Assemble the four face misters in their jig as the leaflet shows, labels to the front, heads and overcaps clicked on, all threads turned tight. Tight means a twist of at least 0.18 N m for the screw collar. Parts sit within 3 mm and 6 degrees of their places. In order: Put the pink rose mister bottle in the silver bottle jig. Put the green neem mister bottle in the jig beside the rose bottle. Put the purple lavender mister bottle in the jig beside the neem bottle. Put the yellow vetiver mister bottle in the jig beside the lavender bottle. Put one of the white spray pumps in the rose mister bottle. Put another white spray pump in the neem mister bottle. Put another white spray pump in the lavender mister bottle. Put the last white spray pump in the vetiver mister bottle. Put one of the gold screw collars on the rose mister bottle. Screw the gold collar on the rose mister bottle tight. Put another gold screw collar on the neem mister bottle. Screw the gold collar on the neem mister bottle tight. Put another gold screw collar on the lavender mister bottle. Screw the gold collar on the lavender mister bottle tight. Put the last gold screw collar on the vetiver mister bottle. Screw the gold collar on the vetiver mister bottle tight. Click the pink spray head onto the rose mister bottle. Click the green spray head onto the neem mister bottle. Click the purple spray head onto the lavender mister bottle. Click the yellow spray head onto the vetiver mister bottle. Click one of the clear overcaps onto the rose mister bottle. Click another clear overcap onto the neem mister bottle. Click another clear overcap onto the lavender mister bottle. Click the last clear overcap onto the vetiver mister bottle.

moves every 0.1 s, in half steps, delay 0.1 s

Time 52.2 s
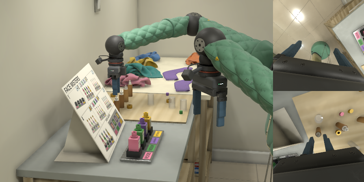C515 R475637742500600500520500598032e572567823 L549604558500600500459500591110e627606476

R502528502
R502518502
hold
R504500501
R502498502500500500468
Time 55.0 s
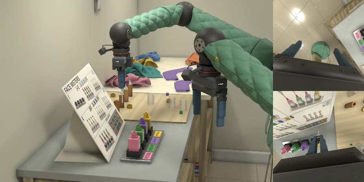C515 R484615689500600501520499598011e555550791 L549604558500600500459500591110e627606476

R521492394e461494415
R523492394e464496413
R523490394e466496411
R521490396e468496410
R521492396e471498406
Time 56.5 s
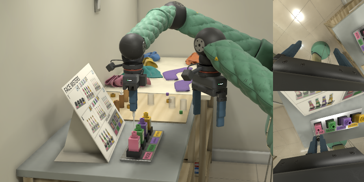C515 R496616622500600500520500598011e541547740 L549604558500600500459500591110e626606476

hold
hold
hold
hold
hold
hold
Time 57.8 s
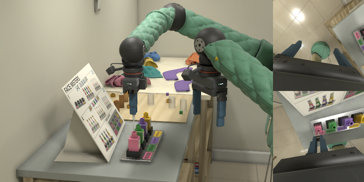C515 R496622622500600500520500598011e540550741 L549604558500600500459500591110e626606476

R502556500e484532483
R504554501e486532486
R504544503
R504528503
R502518502
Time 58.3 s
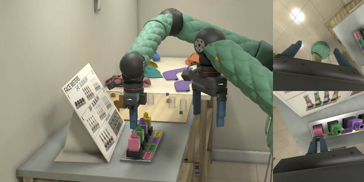C515 R496634622500600500520500598011e537555740 L549604558500600500459500591110e626606476

R502506500
hold
hold
R502498502
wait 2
R502498502500500500516
hold
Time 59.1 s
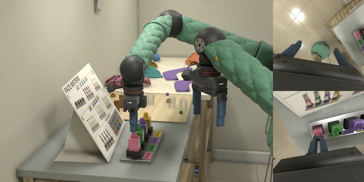C515 R496635622500600500520500598011e537556740 L549604558500600500459500591110e626606476

hold
hold
hold
hold
R504476501
R504442501
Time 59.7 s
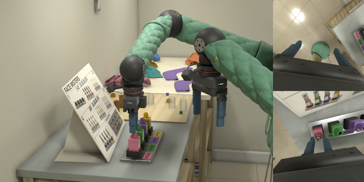C515 R496634622500600500520500598027e537555740 L549604558500600500459500591110e626606476

R501426520e511474506
R496434552e513476534
R492458584500500500506e512486561
R490482602e510502577
R488496612e511508581
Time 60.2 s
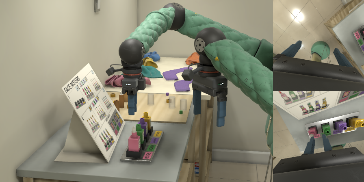C515 R494622637500600500520500598033e542549754 L549604558500600500459500591110e626605476

R488502610e513512581
R490500612e517512582
R490500610e519514580
R490500610e520516578
R488502610e522516577
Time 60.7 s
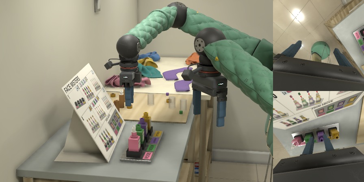C515 R491623665500600500520500598033e548551777 L549604558500600500459500591110e626606476

R488504613e526518577
R488502612e529518574
R490500612e531518572
R491500608e530518566
R489502608e532520564
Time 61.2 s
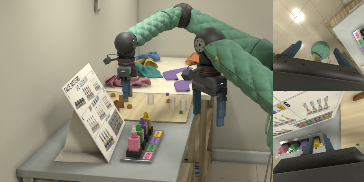C515 R488624694500600500520500598033e558554799 L549604558500600500459500591110e627606476

R489502608e532522562
R490502612e535522560
R490502614e537520559
R490502612e536520554
R489500608e534520550
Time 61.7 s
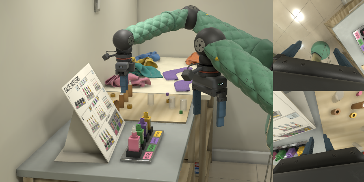C515 R484625723500600500520500598033e569558816 L549604558500600500459500591110e627606476

R488502610e535522548
R488502612e535524546
R490502610e534522542
R490504610e532520538
R490508602e529522533
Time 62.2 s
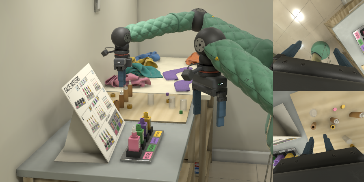C515 R481627751500600500520500598033e581563830 L549604558500600500459500591110e627606476

R491512594e524524528
R495518570e513522518
R497524546e504518511
R498520522
R501510508
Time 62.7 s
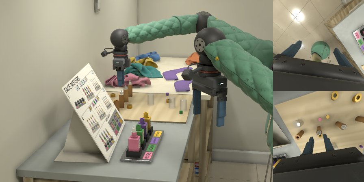C515 R479632767500600500520500598033e586567835 L549604558500600500459500591110e627606476

hold
hold
hold
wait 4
R504510501
R504522501
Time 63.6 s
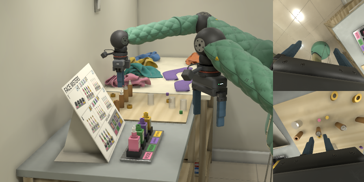C515 R480633767500600501520500598033e586568835 L549604558500600500459500591110e627606476

R504532503
R502534502
R504530503
R504518501
hold
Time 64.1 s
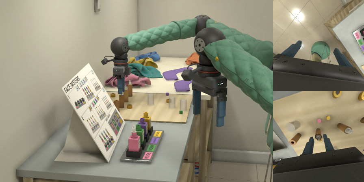C515 R480641767500600500520499598033e585572836 L549604558500600500459500591110e627606476

R502500500
R502498502500500500468
hold
hold
hold
hold
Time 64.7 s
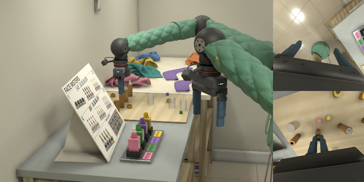C515 R480641767500600501520499598011e585572836 L549604558500600500459500591110e627606476

hold
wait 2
R502472500e493488491
R502442500e498476489
R502410500e500466488
R505398497e498464486
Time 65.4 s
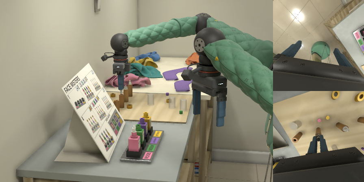C515 R480631767500600500520500598011e586567835 L549604558500600500459500591110e627606476

R507408469e487464478
R513438435e475470468
R517466408500500500500e464476460
R519482394e457480454
R520488390e453482452
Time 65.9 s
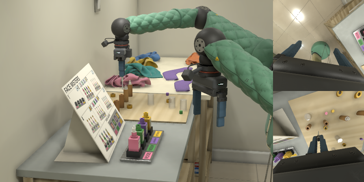C515 R482617749500600501520499598011e581558828 L549604558500600500459500591110e627606476

R522492388e452482448
R522492388e450484443
R522492390e451486441
R522492388e449486437
R522492388e450484433
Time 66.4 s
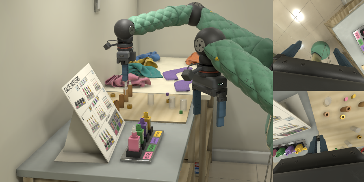C515 R487615719500600501520499598011e570553815 L549604558500600500459500591110e627606476

R522492390e451484429
R520490388e449486425
R520490390e452488423
R522492388e452488419
R523492386e453488413
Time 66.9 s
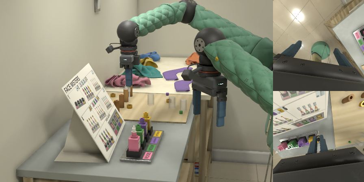C515 R492614690500600501520499598011e559548796 L549604558500600500459500591110e627606476

R520490388e456490412
R520490388e458492408
R522492390e463492407
R522492390e465494405
R522494392e467496403
